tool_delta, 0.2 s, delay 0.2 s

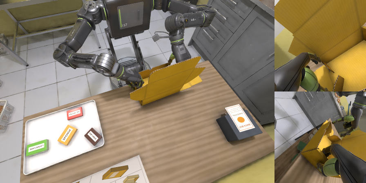R -13 581 322, 11 95 -31, 92 2 39, 3, tips 16 47 122, 23 65 125, 6 65 123, -10 44 56, -22 42 51. L 204 529 402, 4 100 -7, -43 8 90, 89, tips 15 8 124, 24 -95 126, 6 -97 125, -10 -40 66, -22 -39 59. Base. Camera 1447, 1 89 46, 100 -1 0

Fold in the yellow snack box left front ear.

R510499507502502499497t506531481i498482494m500489496r500500500l500500500 L422525499533493474495t500496500i500499500m500501499r500500501l500500500 B500500500
